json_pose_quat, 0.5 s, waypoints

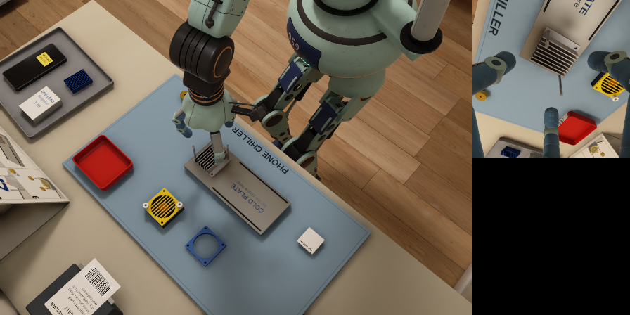R 428 195 132, 0 0 -100, 96 27 0, 81, tips 0 -48 147, 42 24 146, -42 24 146. Base. Camera 602 598 888, -23 -40 -89, -86 51 -1
{"arm": {"position": [0.428, 0.195, 0.132], "rotation": [0.000, 0.603, 0.798, 0.002], "gripper": 0.081, "thumb": [0.000, -0.048, 0.147], "index": [0.042, 0.024, 0.146], "middle": [-0.042, 0.024, 0.146]}, "base": [0.000, 0.000, 0.000]}

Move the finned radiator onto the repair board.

{"arm": {"position": [0.429, 0.195, 0.107], "rotation": [0.000, 0.603, 0.798, -0.001], "gripper": 0.071, "thumb": [0.000, -0.043, 0.147], "index": [0.038, 0.021, 0.146], "middle": [-0.038, 0.021, 0.146]}}
